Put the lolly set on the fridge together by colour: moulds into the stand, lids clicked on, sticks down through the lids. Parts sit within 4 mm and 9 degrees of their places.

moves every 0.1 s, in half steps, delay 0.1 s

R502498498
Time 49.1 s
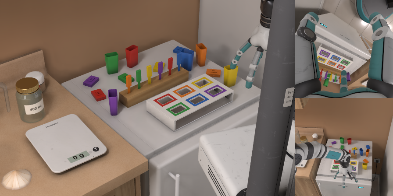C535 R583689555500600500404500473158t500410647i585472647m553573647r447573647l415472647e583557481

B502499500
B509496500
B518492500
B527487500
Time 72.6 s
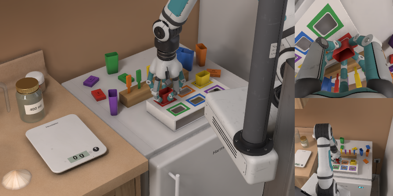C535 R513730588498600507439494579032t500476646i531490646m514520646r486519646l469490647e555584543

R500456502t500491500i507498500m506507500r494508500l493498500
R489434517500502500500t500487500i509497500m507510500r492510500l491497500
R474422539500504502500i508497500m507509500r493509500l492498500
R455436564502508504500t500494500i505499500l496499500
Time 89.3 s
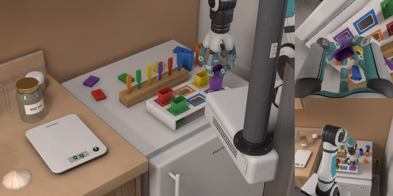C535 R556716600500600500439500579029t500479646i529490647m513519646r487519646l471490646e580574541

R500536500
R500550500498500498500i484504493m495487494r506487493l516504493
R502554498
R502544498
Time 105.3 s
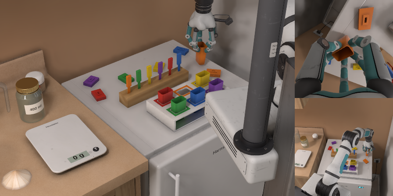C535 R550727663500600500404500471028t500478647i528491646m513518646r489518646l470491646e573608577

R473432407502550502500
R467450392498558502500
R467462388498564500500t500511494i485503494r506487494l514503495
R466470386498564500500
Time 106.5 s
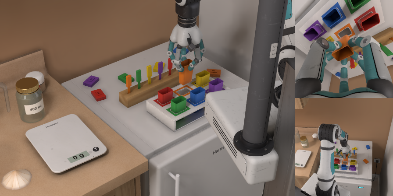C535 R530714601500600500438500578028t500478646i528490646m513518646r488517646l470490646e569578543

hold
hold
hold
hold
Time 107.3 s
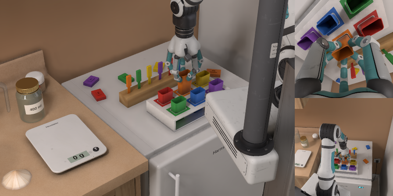C535 R529723601503600498437504578028t500477646i528491646m513518646r488517646l470490646e564582548

R504542498500500500500
R504526498
R502512498
hold
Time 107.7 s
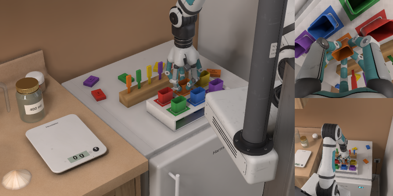C535 R529730601503600498437504578027t500477646i528490646m513518646r488517646l470490646e562586552

hold
R502500498t500509496i489501496m498492497r503491496l511502496
R502498498t500503499i496501499m499497499r501497499l504501499
Rt500499500i501500500m500501500r500501500l499500500
R502498498
R502496498m501501500r499500500
R502492498t500499500i501500500r499500500l500499500
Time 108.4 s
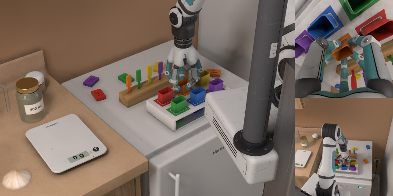C535 R529730601503600498437504578031t500475647i529490646m513520646r488518646l468490646e562586552

R504476498t500497500i503499500m502502500r498502500l498499500
R506458504500502500500t500491500i507497500m505506500r494508500l493498500
R523442527502516500500t500489500i509497500m507509500r491511500l490497500
R543438556502532500500t500488500i510497500m508511500r491512500l489497500
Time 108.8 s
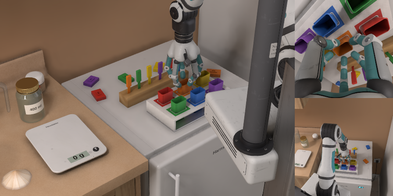C535 R530722603503600498441503581046t500467647i535488647m518525646r483525646l462488647e565582549

R564460583502546500500t500492500
R573490600502556500500m504505500l497499500
R577514606504560502500i501500500r498502500
R575526604504558502500i499501500l502500500
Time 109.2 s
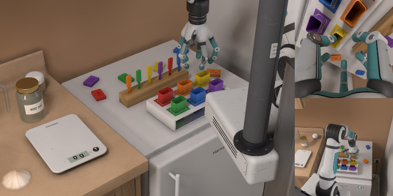C535 R545718624501600499476502597064t500460647i542486647m524533646r476532646l456486647e573585557

R573540598504556500500i498501500l502501500
R568554589502552500500i497501500l503501500
R553570571502542502500l503501500
R538578548504528502500l503501500
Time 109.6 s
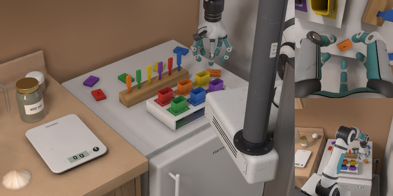C535 R558730643500600499513501599065t500459647i539487647m524533646r476533646l458486647e577598571

R519566523504514500500l503501500
R508544506
R500520500
hold
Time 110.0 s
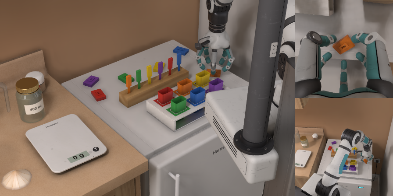C535 R561741646500600500520500598065t500459647i539488647m524533646r476533646l461487647e578605576

hold
R502498498
R502500498
R502512498
R502524498
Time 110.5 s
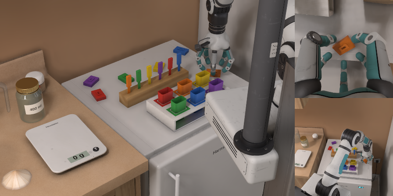C535 R561741646500600500519500598065t500459647i539488647m524533646r476533646l461487647e577605577

R502528498
R502524498
R502512498
hold
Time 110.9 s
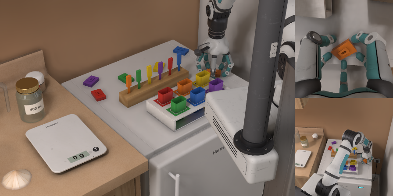C535 R561746646500600500519500598065t500459647i539488646m524533646r476533646l461487646e577608579

hold
Rt500504500i497501500m498498500r502498500l503501500
Rt500505500i496501500m498497500r503496500l504501500
Rt500505500i496501500m498497500
Rt500505500i496501500m498497500r503496500l504501500
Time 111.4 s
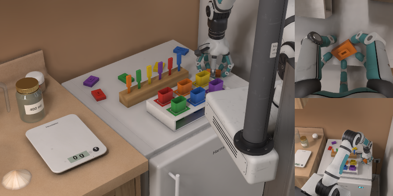C535 R561746646500600500519500598060t500463647i536488646m522531646r478531646l464488646e577608579

Rt500505500i496501500m498497500r503496500l504501500
Rt500505500i496501500m498497500l504502500
Rt500505500i500500501m498497500r503496500l499500500
Rt500505500m498497500l499500500
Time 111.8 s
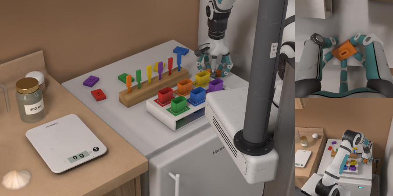C535 R561746646500600500519500598050t500468647i534489647m520528646r481526646l466489647e577608579

Rt500505500m498497500r503496500
Rt500505500i501500500m498497500r500501500
Rt500505500m498497500r500501500
Rt500505500m498497500
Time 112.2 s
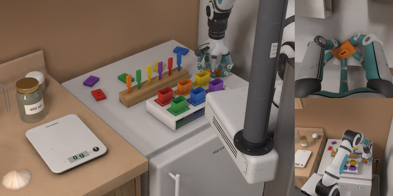C535 R561746646500600500520500598042t500474647i534488647m518525646r482525647l465489646e577608579

Rt500501500i499501500m500500501r500499500
Rt500509495i485505495m492489494r508488494l514504495
Rt500519489i473509487m484478485r516477486l527508487
Rt500525484i465511479m479471477r521471478l535511480
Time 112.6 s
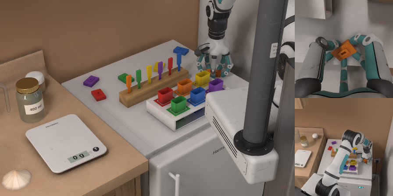C535 R561746646500600500519500598038t500476646i532490646m516523646r484523646l467490646e577608579

R502498498i466510480m482472480r518473481
R502490498t500524486i467509481m485473481r515474482
R496462492500496500500m496473486r504474487
R487420477500488500500m497472486r503474487
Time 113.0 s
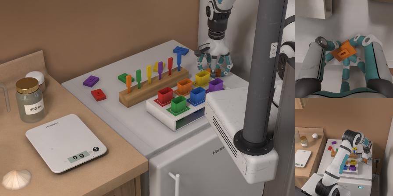C535 R561745646500600500519500598030t500476646i531491645m507522643r493522643l468490645e577606577

R472398457500478500500t500525485m498472486r502473487
R455404434500466500500
R442422417500456500500i466509480m498471484r502472486
R434438409500450500500m499471485r501472486
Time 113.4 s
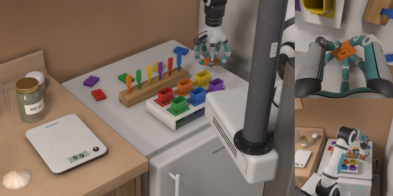C535 R553726635500600501500499600031t500476646i531491645m508522643r492522643l468490645e575590563

R433450405498446500500
R431456400498444500500i466510480m500470485r499472486l534510480
R433466403498446500500
R438478411498452500500m501470485r498471487l534511480
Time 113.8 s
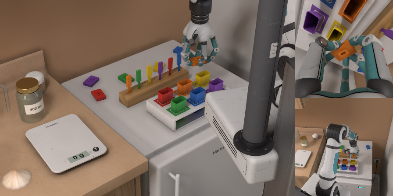C535 R538715615500600501461499592031t500476646i531490645m509521644r491521644l468490645e571580548

R453494432498462500500
R472510457500476502500i466511479m502470485r497471487
R489514479500488502500
R498508492t500526484i466512479m503469485r497471486
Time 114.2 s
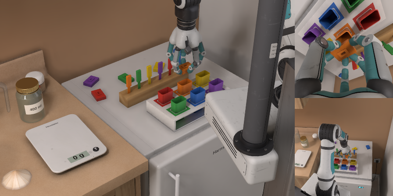C535 R529715602500600501440499580031t500476646i531490645m510521644r489521645l468490645e568578544

hold
hold
Rt500528483i465507480m503473486r498474488l534505481
R502506500492502500500i465505480m503475487r498477489l534502481
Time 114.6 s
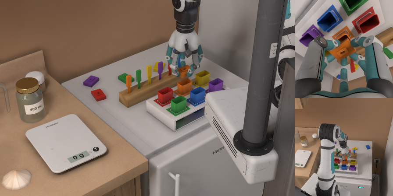C535 R529716602500600500439500579031t500472647i531495645m512518644r487518644l468495645e568579544

R504518502482502497500t500530482i465504479m503476488l534501481
R504530506474502495500m503477489r499478490
R504534506472502495500i465503480r499479490
R504528504478502495500
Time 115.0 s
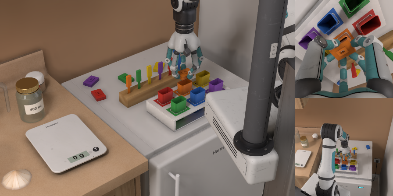C535 R529721602503599486440512579032t500472647i532494645m512517643r486517644l468493645e564586553

R504518500i465502481m503478490r500480491l535502481
R502508494498500500500i464501480
R501502486
R501500486508500500500t500531481i464500480m503479491r500481492l536502480
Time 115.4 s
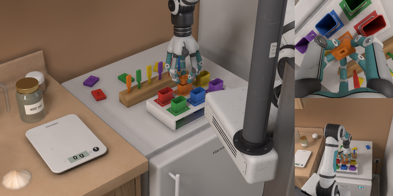C535 R529725602504598479441519578032t500472647i532494645m512517644r486518644l468493645e563588556

R503502488520500501500
R502504494524500503500
R504506498518500503500i463499480m503480491r499482492l535501481
R504508502510500502500
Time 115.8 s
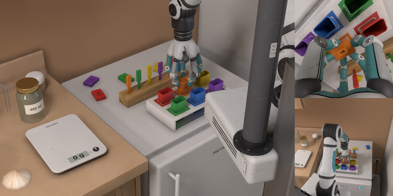C535 R529726601503600492441508580032t500472647i532494645m513517644r486518644l468492645e563585551

R502514502i463497480m504481492r499483493l535500481
R502518500
R504522496
R504522496t500529483i467507481m484479482r517478481l532508482
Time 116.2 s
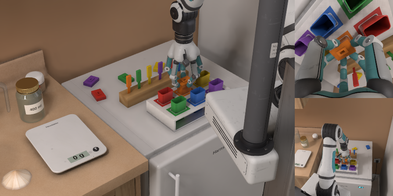C535 R529727602502600495441505580032t500472647i532493645m513517643r486518644l469492645e563585552

R504524494
hold
R504522496500500500500
hold
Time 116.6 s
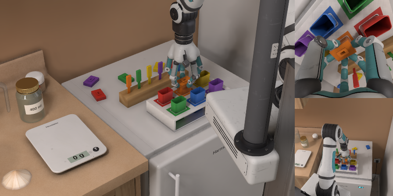C535 R529727602503600495441506580030t500473646i532496644m509518642r489519643l469494644e563586552

hold
R504512496t500521489i474505488m491483489r510482488l525504489
R504502496t500507497i490501497m497494497r504494497l509502497
R502500498t500499500i499500500m500499500r500499500l501500500
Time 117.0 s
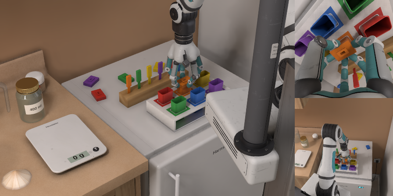C535 R529727601503600495441506580031t500473646i532496645m509519642r489519643l468494644e563585552

Ri500499500m500500499r500500499l501500500
R504500498m500500499r500500499l501500500
R504498496t500500499i500500499l500500499
R502484496t500498500i502499500m501502500r499501500l498499500
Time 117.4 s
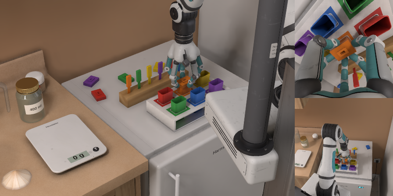C535 R529727601503600495441506580035t500471646i534495645m510520642r488521643l466493645e563585551

R502468502500504500500t500491500i506496501m507508502r494507502l493496501
R497456520502526500500t500487499i511492501m512512503r489512502l488493501
R490452540502550498500t500491500i508493501m511510503r490510502l492494501
R483462551502564498500i503496501r494506502l496497501
